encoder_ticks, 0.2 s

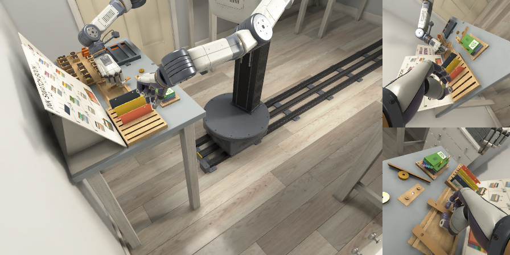R joints 80 25 -89 45 122 -68 -75, 679 -153 821, 0 0 -100, 8 100 0, 4, tips 18 32 107, 19 59 108, 6 44 66, -10 41 59, -21 40 53. L joints 79 15 -41 27 89 -90 -102, 732 168 938, 28 -17 -95, 24 97 -11, 12, tips 15 -33 125, 23 -60 125, 6 -61 126, -10 -40 66, -21 -39 59. Torso joints 623. Base. Camera 1072 717 1467, -46 -51 -72, -69 72 -6
2954,2333,1038,2562,3433,1275,1195,4,18,32,107,19,59,108,6,44,66,-10,41,59,-21,40,53,2950,2223,1587,2358,3060,1022,889,12,15,-33,125,23,-60,125,6,-61,126,-10,-40,66,-21,-39,59,623,0,0,2048

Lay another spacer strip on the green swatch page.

2988,2349,1040,2599,3429,1261,1238,0,19,40,103,20,51,104,6,44,64,-10,41,58,-21,40,52,2949,2224,1587,2360,3060,1022,889,13,15,-33,125,23,-60,125,6,-61,126,-10,-40,65,-21,-39,59,623,0,0,2048
